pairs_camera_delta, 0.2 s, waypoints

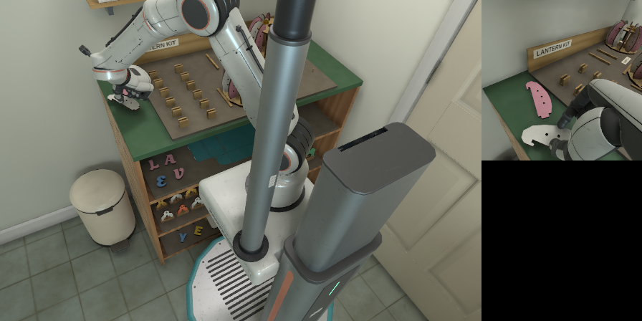R -418 -231 1216, -43 46 78, 57 -53 63, 9, tips 21 47 176, 22 91 178, 10 63 93, -15 60 82, -31 59 75. Base. Camera 1699, 7 -65 -75

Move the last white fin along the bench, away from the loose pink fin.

position x=+9 y=+5 z=-9 rotation rx=-3.5 ry=-10.1 rz=-8.1 grip=-9 thumb thumb_x=+1 thumb_y=+8 thumb_z=-2 index index_x=+1 index_y=-8 index_z=-2 middle middle_x=+0 middle_y=+1 middle_z=-2 ring ring_x=+0 ring_y=+1 ring_z=-2 little little_x=+0 little_y=+0 little_z=-2 | base forward=+0 left=+0 turn_left=+0.0
